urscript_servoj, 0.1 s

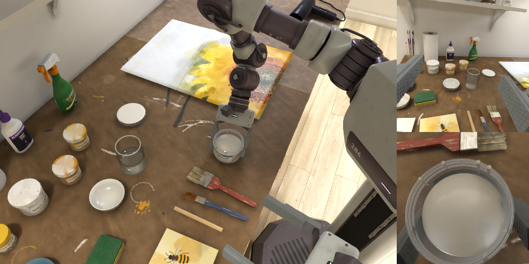R joints 115 38 139 134 64 -2 -120, 340 -294 23, 40 53 -75, 80 -60 0, 90. L joints 54 62 -28 141 -37 -9 -86, 468 85 367, 54 -84 -7, -83 -53 -14, 104. Torso joints 717. Camera 603 243 832, -19 -61 -77, -95 30 -1
servoj([2.0031, 0.6571, 2.4214, 2.3405, 1.1097, -0.0358, -2.0927]) # right
rq_move(35) # right
servoj([0.9418, 1.0883, -0.4973, 2.4682, -0.6396, -0.1633, -1.5091]) # left
rq_move(0) # left
set_torso([0.717])

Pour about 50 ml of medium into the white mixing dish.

servoj([2.0042, 0.6554, 2.4204, 2.3410, 1.1095, -0.0353, -2.0909]) # right
rq_move(44) # right
